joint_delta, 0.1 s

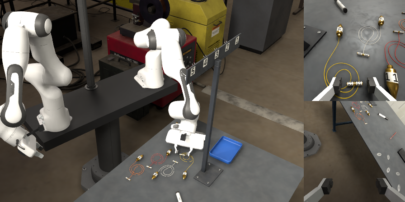R joints -51 1 0 152 59 55 4, 372 -578 164, 47 54 -70, 88 -31 35, 80. L joints 28 52 -2 96 117 26 40, 686 42 18, 42 -63 -65, -84 -55 0, 46. Camera 1590 -915 1259, -63 52 -57, 63 77 1

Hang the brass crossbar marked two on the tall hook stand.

L501502500498491499504460
